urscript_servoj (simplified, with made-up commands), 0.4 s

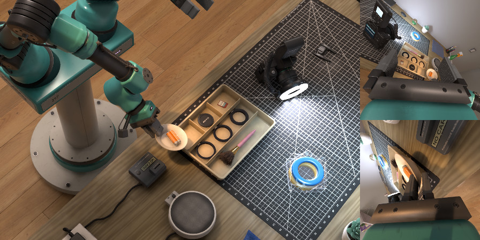R joints -22 34 119 61 -24 9, 576 -61 92, 68 15 -72, -61 -44 -67, 13. L joints -21 -8 134 57 -34 142, 462 247 347, 96 6 -28, 18 -88 44, 94. Camera 1190 -674 1590, -34 40 -85, 72 69 4
right: servoj([-0.3852, 0.6010, 2.0701, 1.0580, -0.4131, 0.1519])
right: rq_move(220)
left: servoj([-0.3585, -0.1347, 2.3387, 0.9992, -0.6015, 2.4851])
left: rq_move(0)

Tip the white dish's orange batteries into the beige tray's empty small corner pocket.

right: servoj([-0.4076, 0.6256, 2.0217, 1.3234, -0.5293, -0.1867])
right: rq_move(230)
